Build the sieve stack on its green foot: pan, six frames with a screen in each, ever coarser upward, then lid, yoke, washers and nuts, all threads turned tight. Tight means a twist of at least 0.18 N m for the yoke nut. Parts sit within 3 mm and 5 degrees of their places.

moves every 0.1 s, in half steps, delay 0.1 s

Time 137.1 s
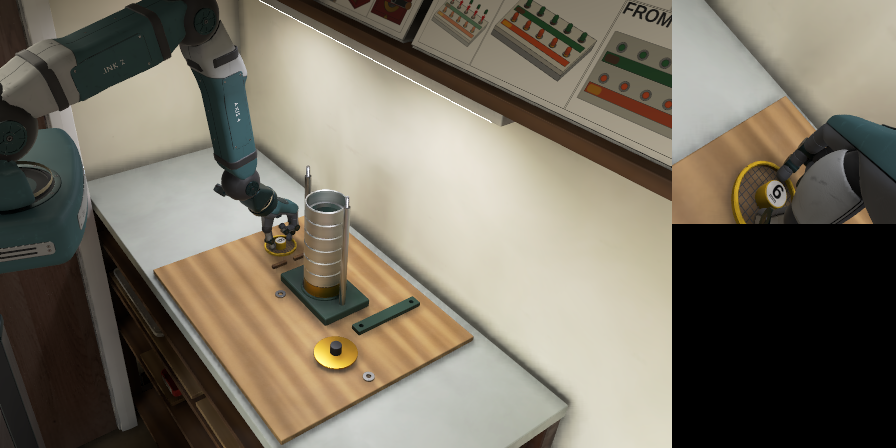C535 R474726551500600500570500571013t515527625i515567625m506544574e442588513

Rt500504500i500496500m500500501
Rt500503500i500497500m500500501
Rt500504500i500496500
Rt500503499i500497499
Rt500509498i501491498m500500497
Rt501515495i502485495
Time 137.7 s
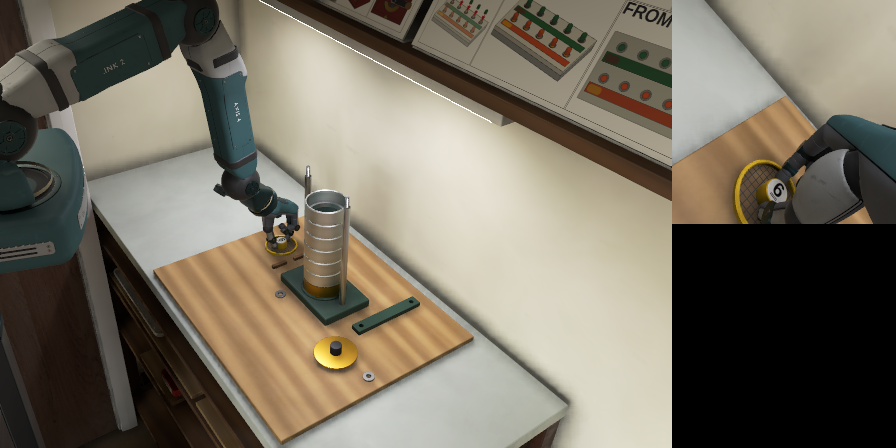C535 R474726551500600500570500571010t515529624i515565625m506544575e442588513

Rt501516495i502484495m500500497
R500488496t502517495i503484495m500500497
R499466492m500500497
R500442482500502500500m500500497
R498424468500506500500m500500497
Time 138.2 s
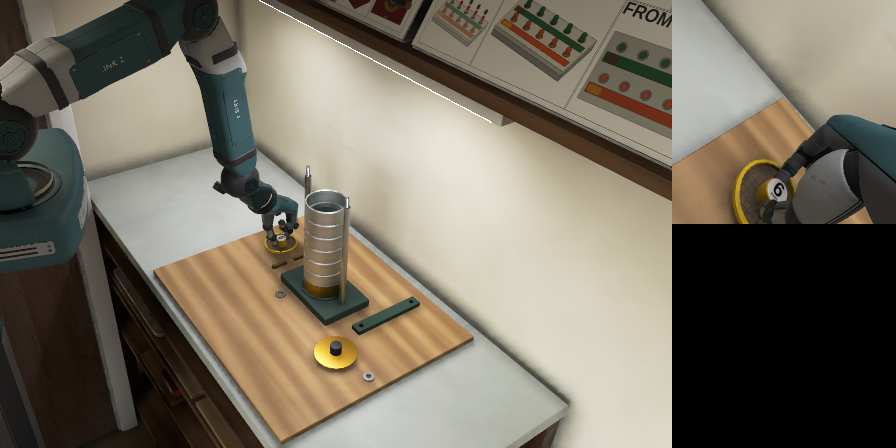C535 R474721549500600500571500571008t515530624i516564625m506544569e441581511

R499412456500508500500
R500410448500508500500t502516495i501484495m500500497
R499412444498508500500
R499412444498510500500m500500497
R499412442500510500500
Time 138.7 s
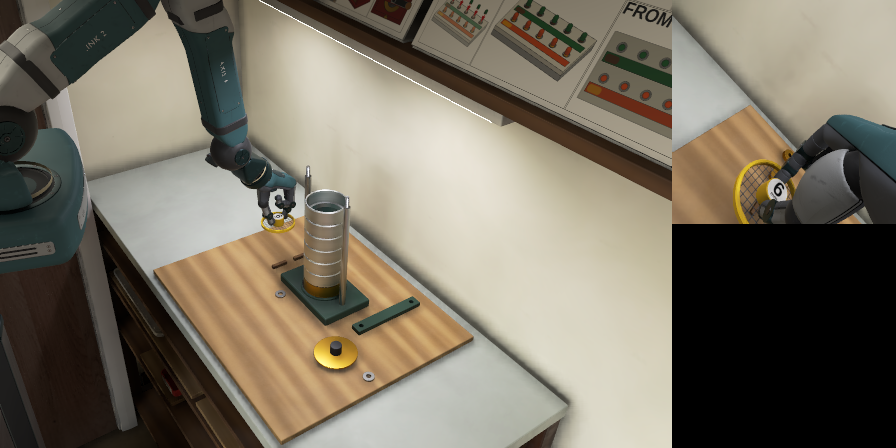C535 R474698537501600500575499566008t515530624i515564625m506544565e436558498

R501414439500510500500
R505414441498512500500m500501499
R511414440498514502500
R521418441498514500500
R536424443500516500500
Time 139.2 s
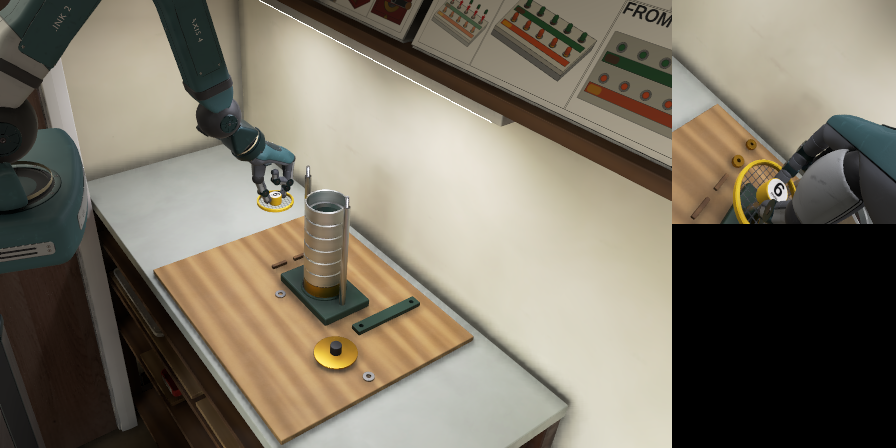C535 R475675522501600501582499557009t515530624i515564625m507545563e425539481

R550438450500518500500
R567454458498516502500
R579474470498514502500
R583492484498512500500
R572510493500508500500
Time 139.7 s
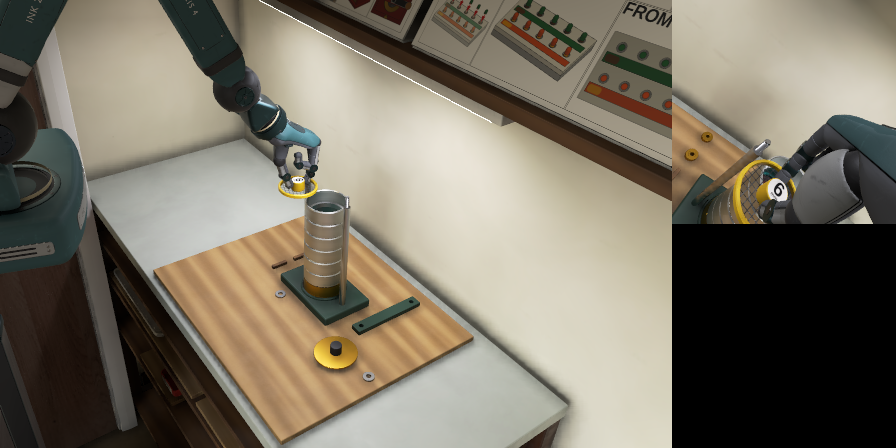C535 R488663512500600500589500546009t515530624i515564625m507545563e422536474

R550522498
R528522501500502498500
hold
hold
hold
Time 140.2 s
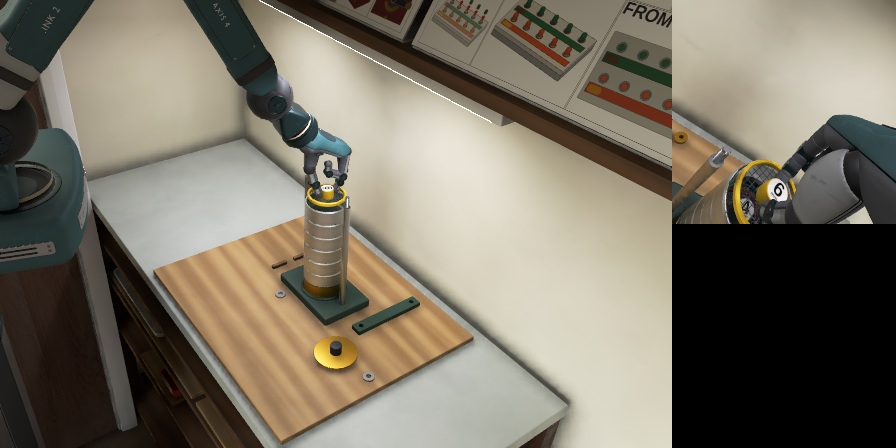C535 R500666512500600500591500542009t515530624i515564625m507545563e430541475

hold
R502504500
R502510498
R500516498
R500522500
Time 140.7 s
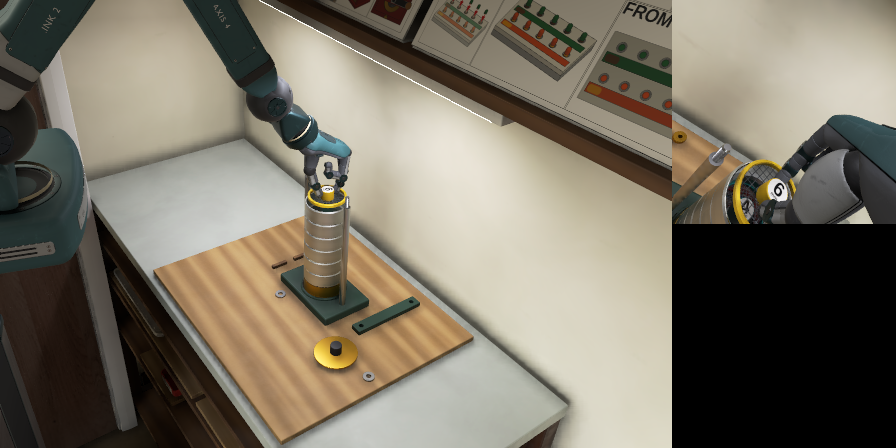C535 R500668511500600500591500542009t515530624i515564625m507545563e431542476

R500528500
R500530500
R500526500
R500520500
R498512500
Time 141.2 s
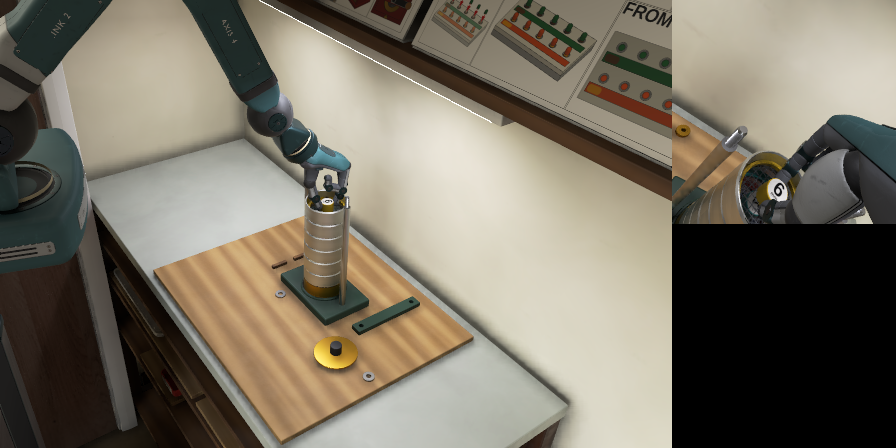C535 R500675511500600500591500542009t515530624i515564625m507545563e436546478

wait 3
Rt501508498i501492498
Rt500499500i500499500
Rt500498500i500502500
Rt500496500i500504500
hold
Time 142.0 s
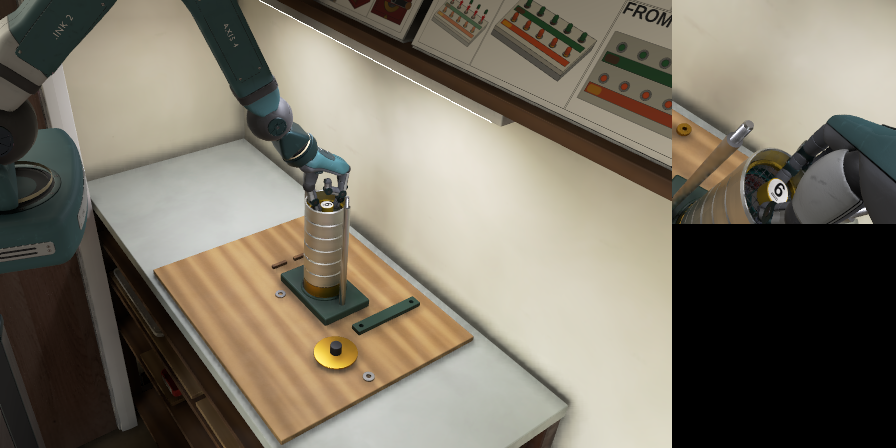C535 R500676512500600500591500542013t515528624i515567625m507545563e436546478

Rt500498500
Rt500498500m500499504
Rm500500506
R500486500m500500506
R500464498m500501504
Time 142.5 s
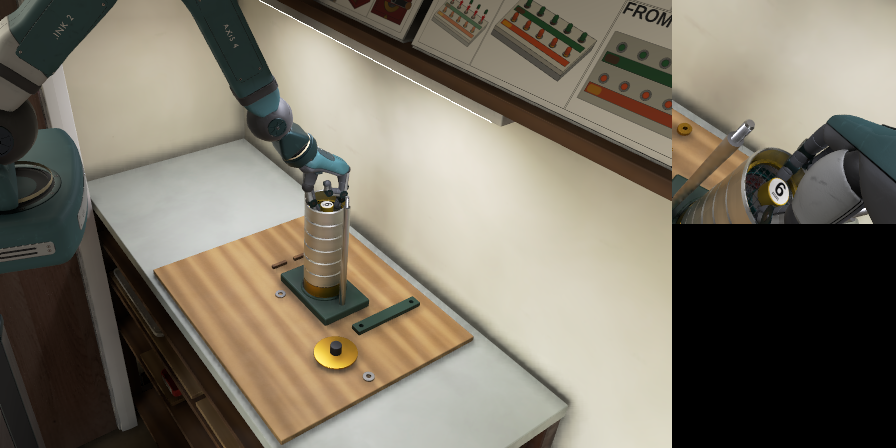C535 R500675512500600500591500542016t515525624i515569625m507544568e435545478

R500462498m500500502
R500478500m500500502
Rm500500502
Rm500500502
Rm500500502
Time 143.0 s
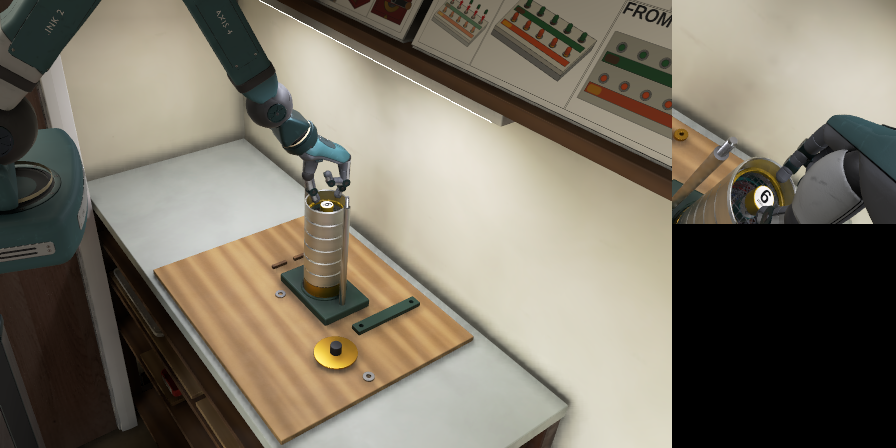C535 R500670512500600500591500542017t515525624i515569625m507544572e432542476

R509492487500504500500t500497500i500503500
R526480467500508500500m500500502
R538476449500512498500i500502500
R541484437502516498500m500499501
R536504431502518498500
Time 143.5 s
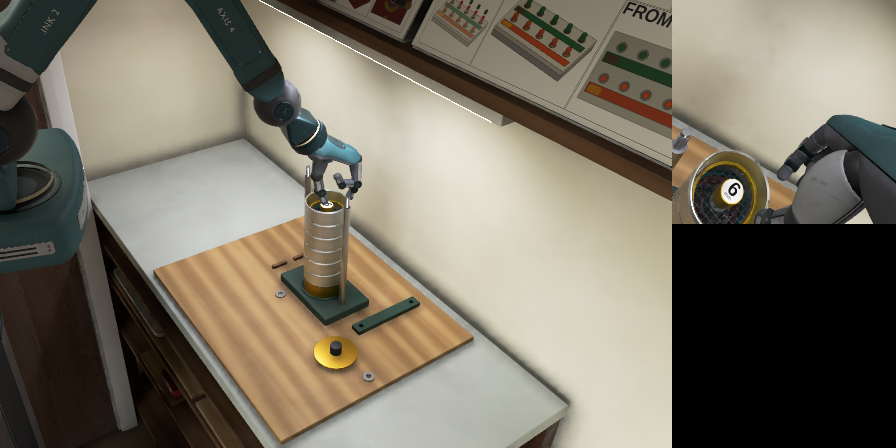C535 R507666502501600500594499534020t515522624i515572625m507544574e432541471

R528530428500516500500
R516558430498514500500
R506578431500514500500
R496590434500514500500
R493594438500512500500
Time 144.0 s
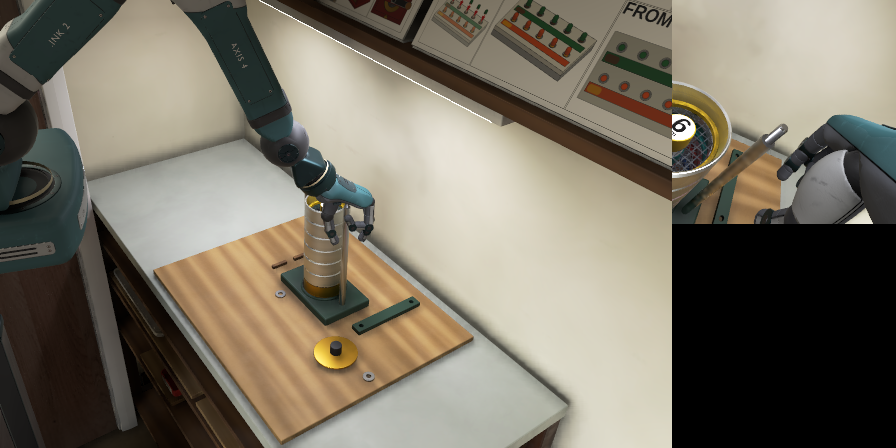C535 R510682485501600501598499520020t515522624i515572625m507543574e444550467

R491596443498512500500
R491598445500512500500
R490598447500510500500
R490594451498510500500
R492584463500508500500
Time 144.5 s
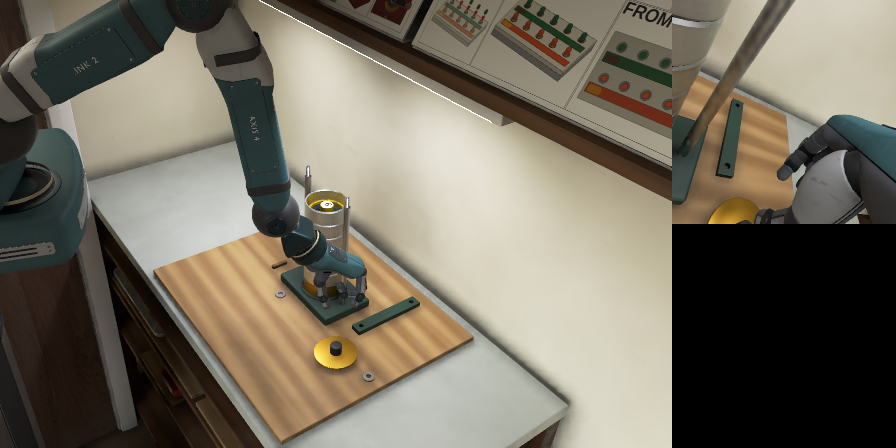C535 R507708471500600500599500510020t515522624i515572625m507543574e459569462

R495568476
R497544488500502500500
hold
R500502496
hold
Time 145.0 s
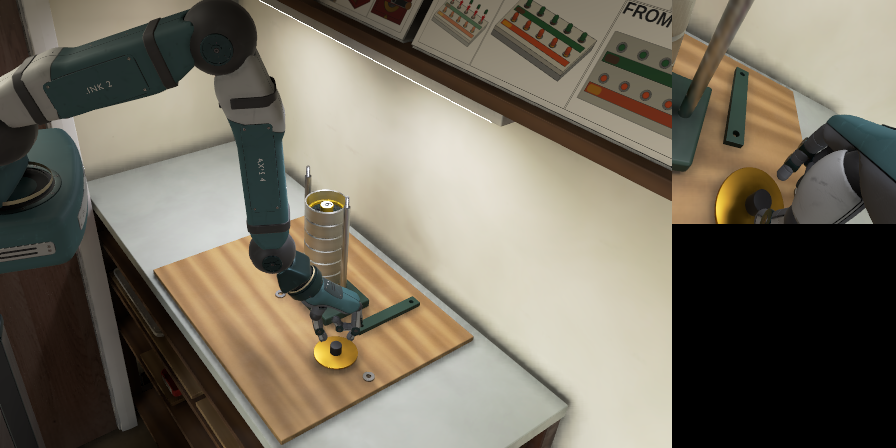C535 R507718468500600500600500508020t515522624i515572625m507543574e463578460

hold
hold
R500506502
R500512502
R500522500
R500528500
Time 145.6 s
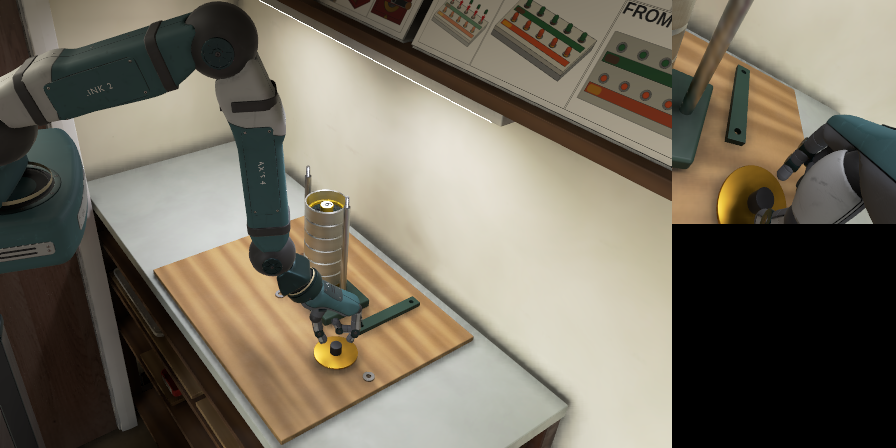C535 R507720468500600500600500508020t515522624i515572625m507543574e464581461

R500526500
R500518500
R500510500
hold
hold
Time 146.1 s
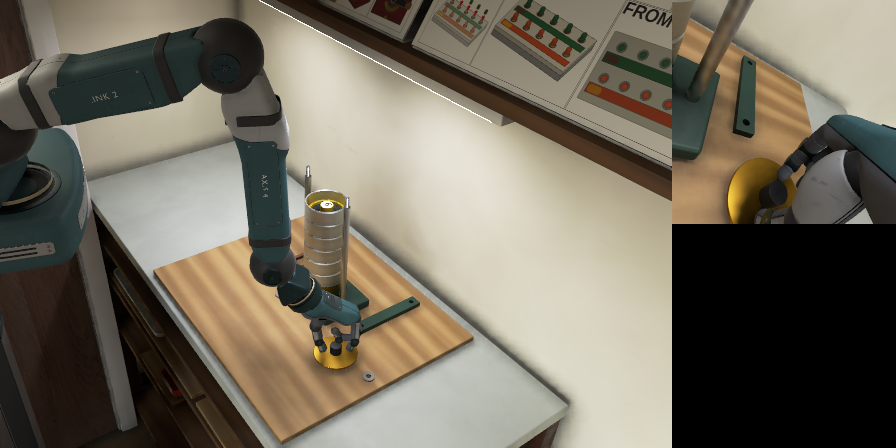C535 R507724468500600500600500508020t515522624i515572625m507543574e466585461

hold
Rt500511500i500489500
Rt501504499i501496499
Rt500503500i500497500
Rt500503500i500495500
Rt500502501i500497501
Rt500503500i500495500
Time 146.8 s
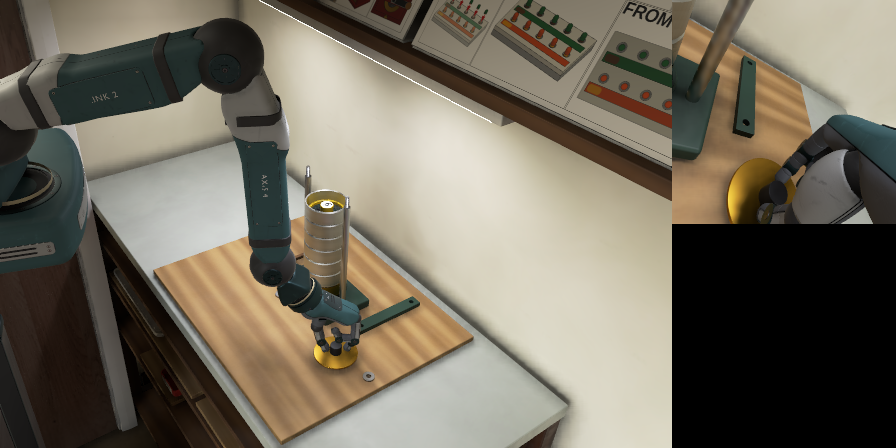C535 R507724468500600500600500508010t515528624i515564626m507543574e466585461

Rt500503499i500496499
Rt501511497i502489496m500500498
Rt502518494i503483493m500500497
Rt502519494i503482493m500500497
R498486500500498500500m500500497
R497462504i503483494m500500497
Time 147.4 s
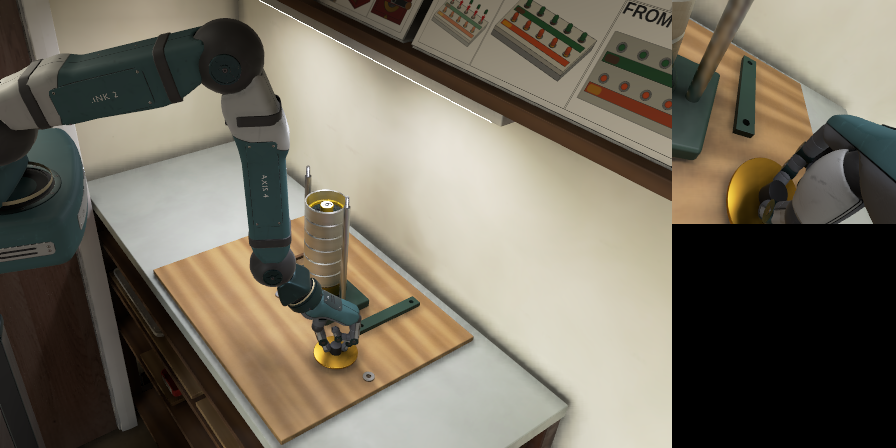C535 R507724468500600500600500508007t515530624i516561625m507543571e465584461

R493434511500496500500m500500497
R484412520500494500500m500500497
R479400529500494500500
R476398535500492500500m500500497
R476398537500490500500
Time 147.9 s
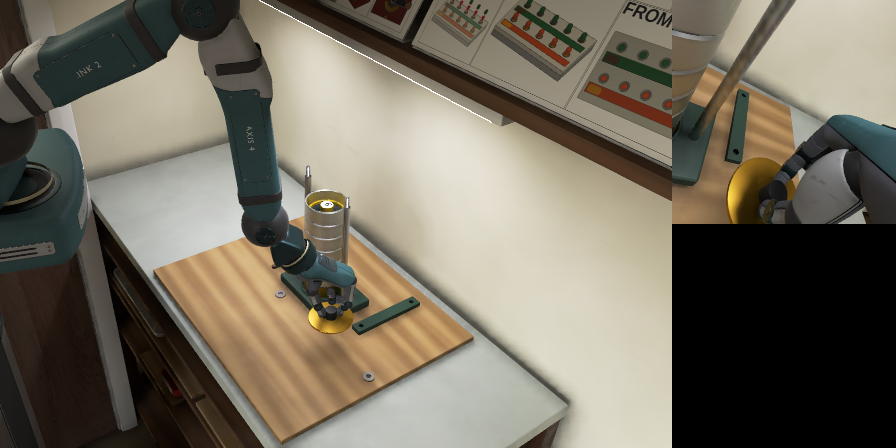C535 R503701474501600500599499513007t515530624i516561625m507544567e455562463

R474400539500490502500m500500497
R474398539500490502500
R475400543500490502500
R478404549500488500500m500501499
R480408555500486500500
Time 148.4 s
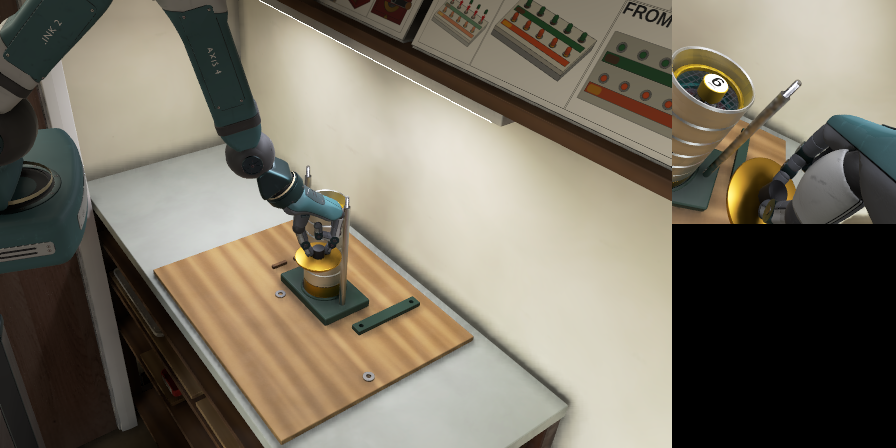C535 R496674484501600500597499523007t515530624i516561625m507544564e434541466

R486422566500484502500
R496440581500482502500
R509464590500482502500
R521486590500484500500
R525506576500486500500
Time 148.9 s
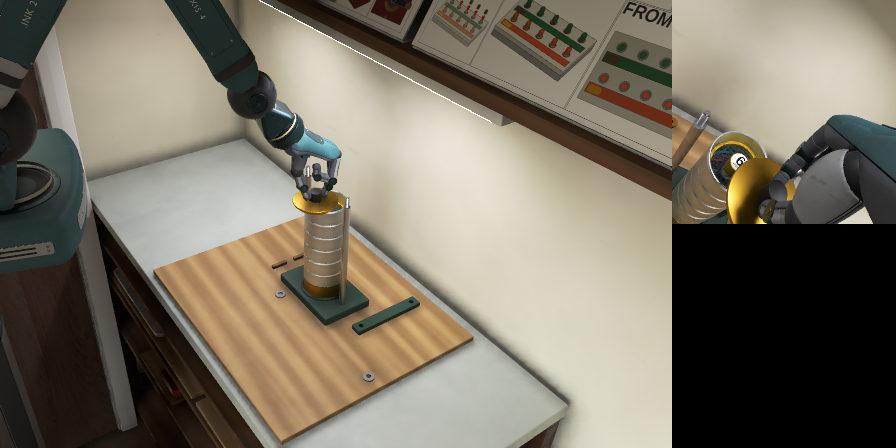C535 R496661504500600500592500538007t515530624i516561625m507544563e424536470

R523522554500492500500
R514522531502496500500
R506512513
hold
R498498500
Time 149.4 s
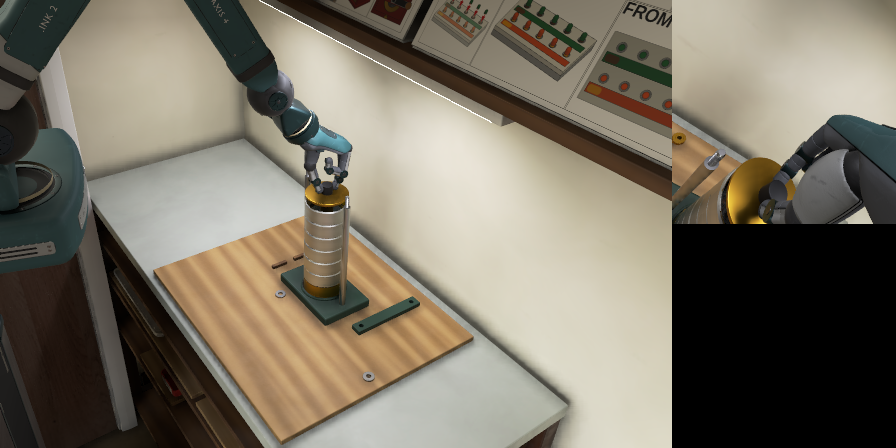C535 R500665512500600500591500542007t515530624i516561625m507545563e429540475

hold
hold
R502504500
R502508500
R502512500
R500514500
